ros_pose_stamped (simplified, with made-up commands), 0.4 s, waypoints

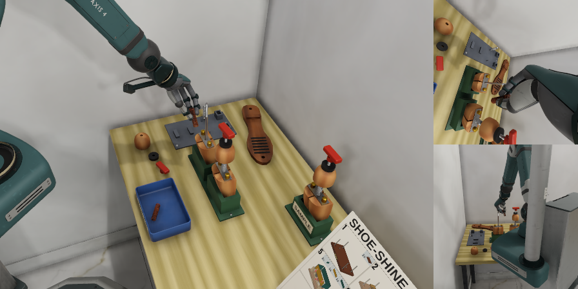R 490 -233 1046, -5 -49 -87, 96 21 -17, 7, tips 16 35 124, 21 56 125, 4 58 125. Base. Camera -188 -633 1687, 65 31 -69, 46 -89 4
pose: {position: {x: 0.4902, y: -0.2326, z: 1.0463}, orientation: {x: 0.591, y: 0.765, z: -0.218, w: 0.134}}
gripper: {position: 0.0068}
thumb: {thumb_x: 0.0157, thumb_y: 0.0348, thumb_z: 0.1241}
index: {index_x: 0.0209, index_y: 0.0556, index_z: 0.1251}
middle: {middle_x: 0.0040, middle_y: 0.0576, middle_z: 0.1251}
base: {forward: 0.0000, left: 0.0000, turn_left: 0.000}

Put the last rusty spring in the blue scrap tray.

pose: {position: {x: 0.4222, y: -0.2283, z: 0.9666}, orientation: {x: 0.430, y: 0.832, z: -0.314, w: 0.156}}
gripper: {position: 0.0000}
thumb: {thumb_x: 0.0147, thumb_y: 0.0372, thumb_z: 0.1232}
index: {index_x: 0.0208, index_y: 0.0544, index_z: 0.1247}
middle: {middle_x: 0.0043, middle_y: 0.0551, middle_z: 0.1243}
base: {forward: -0.0001, left: 0.0000, turn_left: 0.000}
